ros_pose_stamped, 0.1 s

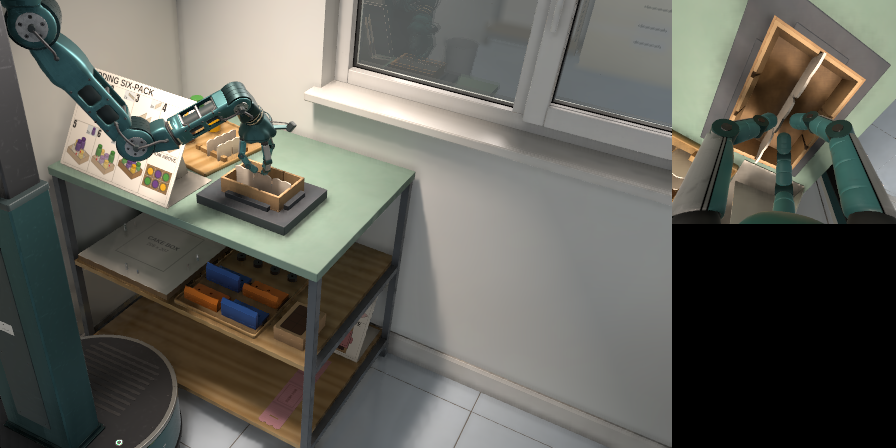R 443 -340 911, 4 -9 -100, -100 7 -5, 18, tips 0 -18 152, 15 9 152, -15 9 152. Base. Camera -911 -1135 1795, 77 32 -56, 42 -90 6
pose: {position: {x: 0.4435, y: -0.3396, z: 0.9105}, orientation: {x: 0.682, y: -0.730, z: 0.046, w: 0.013}}
gripper: {position: 0.0185}
thumb: {thumb_x: 0.0000, thumb_y: -0.0183, thumb_z: 0.1520}
index: {index_x: 0.0147, index_y: 0.0085, index_z: 0.1517}
middle: {middle_x: -0.0150, middle_y: 0.0086, middle_z: 0.1522}
base: {forward: 0.0000, left: 0.0000, turn_left: 0.000}

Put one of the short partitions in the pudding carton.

pose: {position: {x: 0.4591, y: -0.3244, z: 0.9384}, orientation: {x: 0.692, y: -0.721, z: 0.037, w: 0.016}}
gripper: {position: 0.0218}
thumb: {thumb_x: 0.0000, thumb_y: -0.0193, thumb_z: 0.1520}
index: {index_x: 0.0167, index_y: 0.0092, index_z: 0.1519}
middle: {middle_x: -0.0166, middle_y: 0.0101, middle_z: 0.1524}
base: {forward: 0.0000, left: 0.0000, turn_left: 0.001}
